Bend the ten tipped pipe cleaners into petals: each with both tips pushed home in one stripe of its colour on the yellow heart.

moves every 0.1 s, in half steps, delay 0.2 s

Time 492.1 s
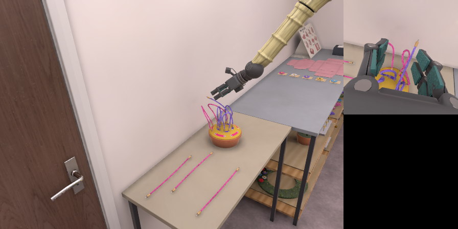C528 R551645572434565538561516578060e664515536

R503510511486502509500
R506520525469504517500
R512524537459506522500e601592579
R513524538456504522500e606606575
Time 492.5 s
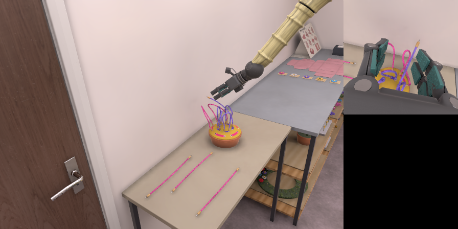C528 R551647573432565534561525575060e673523543

R507524532455504523500e608626572
R503524534456506525486e604642562
R496526533465504522500
R485528527476502516483
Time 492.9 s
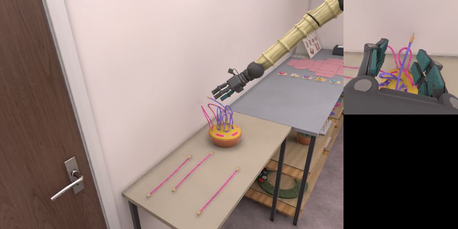C528 R553653581422561516557557559060e694548558

R476524516486500509500
R476516502
R483506495
hold
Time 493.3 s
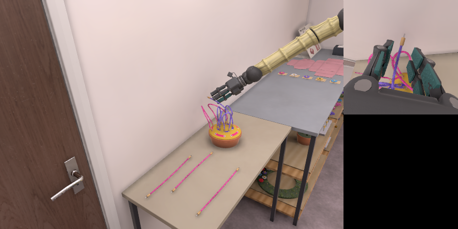C528 R550659586417555508552571548040e696562561

R500500500
hold
hold
hold
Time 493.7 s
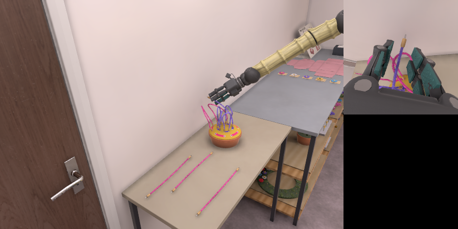C528 R549660586417555508552571548040e696563561

hold
R499496499
R499498499
hold
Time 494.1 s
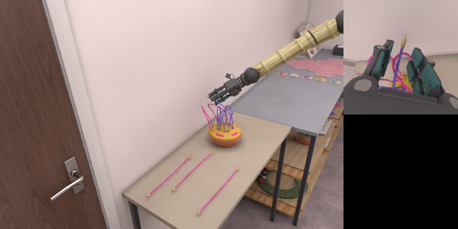C528 R549659586417555508552571548040e696563561

hold
hold
R489506500499502501490
R479512499499502501484
